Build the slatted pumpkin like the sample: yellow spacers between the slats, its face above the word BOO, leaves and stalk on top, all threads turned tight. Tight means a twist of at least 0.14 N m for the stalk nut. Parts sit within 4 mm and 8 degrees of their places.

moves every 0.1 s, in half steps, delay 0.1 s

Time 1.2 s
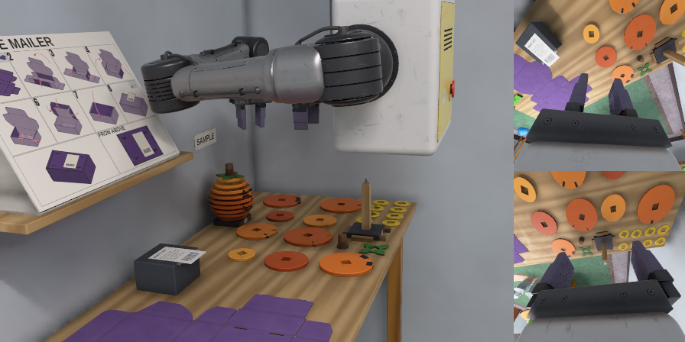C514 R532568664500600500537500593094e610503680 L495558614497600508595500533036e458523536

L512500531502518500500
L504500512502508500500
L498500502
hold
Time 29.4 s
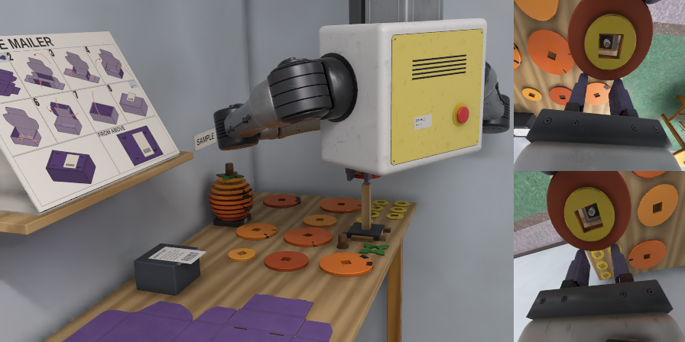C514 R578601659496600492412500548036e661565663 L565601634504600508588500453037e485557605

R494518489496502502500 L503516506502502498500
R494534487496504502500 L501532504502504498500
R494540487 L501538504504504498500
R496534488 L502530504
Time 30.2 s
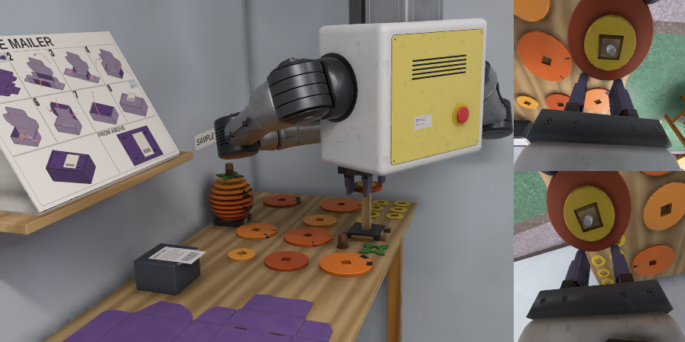C514 R578611658495600492413500549036e662569660 L564612633505600508587500451037e485563603

R495574491 L503572506e509528491
R495582491 L505580505
R497586490 L505582505
R495584491 L505580505
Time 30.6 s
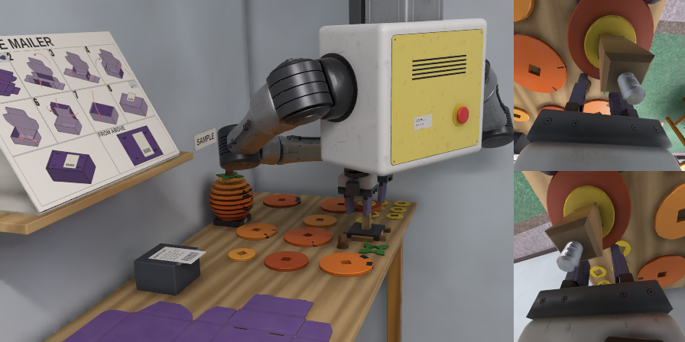C514 R578627659496600492413500549036e662574658 L564627633505600508587500451037e486569600

R495570491 L505566505
R495550493496500502508 L503548506502502500507
R498528496 L502524502
R500510500 L500508498
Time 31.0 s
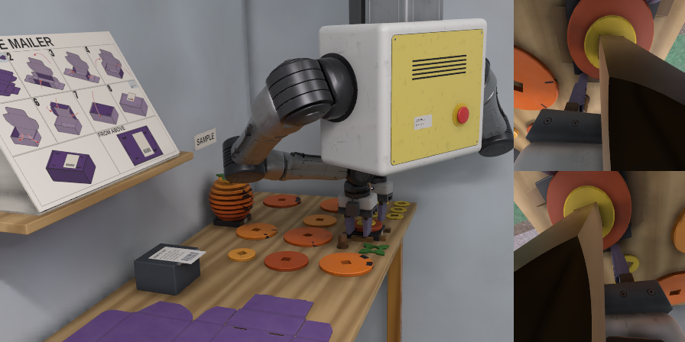C514 R578640659495600492413500549036e661579655 L564640633504600508587500450037e489576597

L499500496
hold
hold
hold
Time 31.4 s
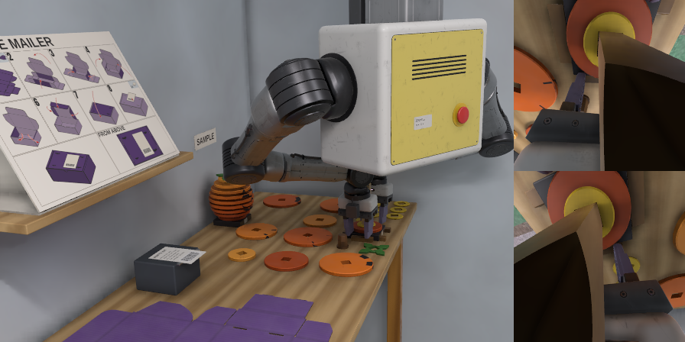C514 R578640658495599491413500549044e661579654 L564640633505599509587500450044e488576597

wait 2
R503488508502502500500 L495484495
R504476518502504500520 L490466487500500500504
R497472539506516497500 L477442479496504502500
R487480554507530493500 L464426470493508505500e457452508
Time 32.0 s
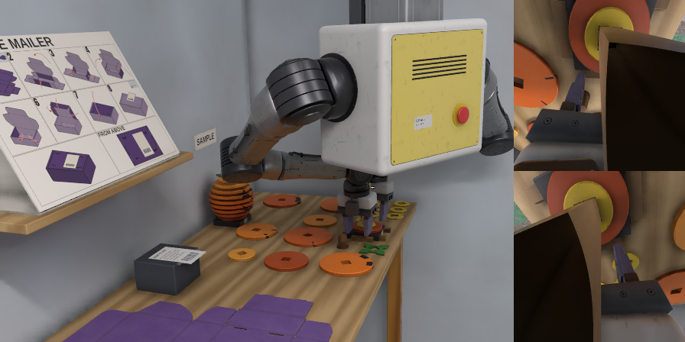C514 R579638660495599492414500551044e661578655 L563637631505599509587500450044e486575597

R478490561509538493500 L455416467491510505500
R479498557509536493500 L455420467489510507500
R487510538507524493500 L466438474491508505500
R495516521503512496500 L482458482494506503500
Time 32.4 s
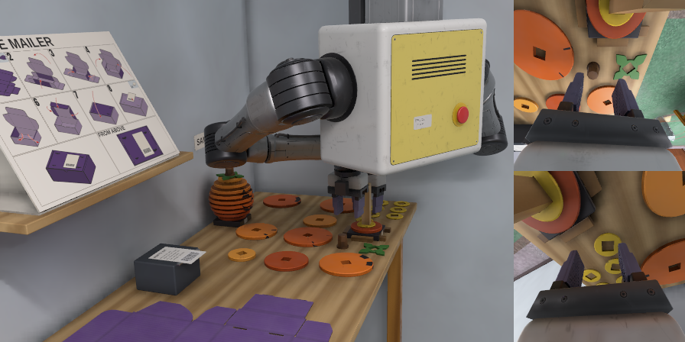C514 R575635672498600498428500569061e656579657 L555621625502600503583500445048e477565598

R499514506502504498500 L491480491
L498492496498502502500
R502502500
hold
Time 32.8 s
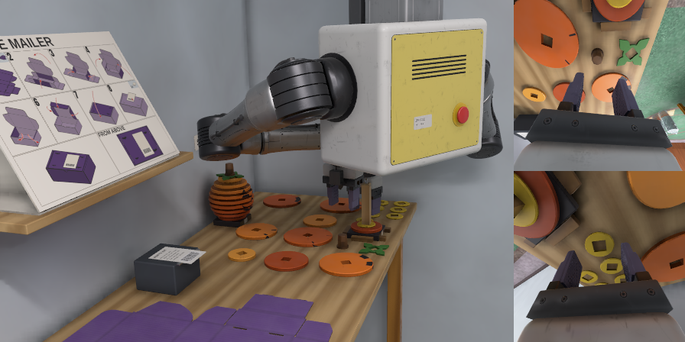C514 R575637674500600500432500573064e654581657 L552615623500600500582500443048e475562598

hold
hold
R500514500
R500530500
R500538500
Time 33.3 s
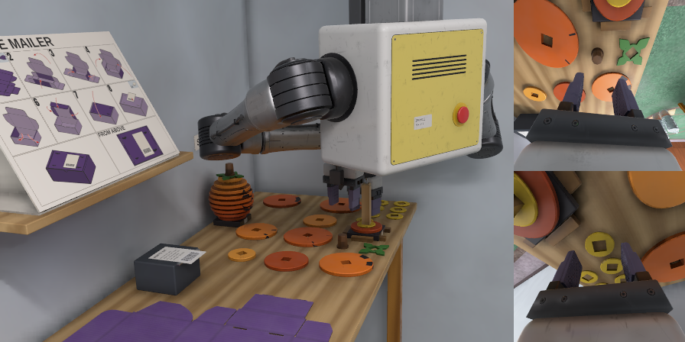C514 R575638674500600500432500573064e654581657 L552615623500600500582500442048e475562598

R500532500
R500520500
hold
hold
